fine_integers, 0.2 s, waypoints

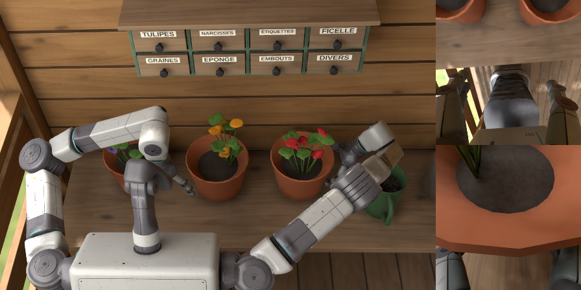R 685 -502 675, 0 64 -77, 99 10 9, 97, tips 0 -55 146, 12 67 144, -12 51 147. L 463 -8 879, 1 -1 -100, -13 -99 1, 126, tips 0 75 145, 12 -74 147, -12 -74 147. Camera -469 -264 2260, 62 6 -78, 3 -100 -5
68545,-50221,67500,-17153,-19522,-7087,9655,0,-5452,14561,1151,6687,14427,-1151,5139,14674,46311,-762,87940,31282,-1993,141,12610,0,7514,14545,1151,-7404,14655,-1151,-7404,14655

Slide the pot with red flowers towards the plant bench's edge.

66578,-47587,67565,-16866,-19687,-7016,5653,0,-3137,14453,1151,3828,14772,-1152,3461,14616,46269,-833,87917,31282,-2002,135,12610,0,7514,14545,1152,-7404,14655,-1151,-7404,14655
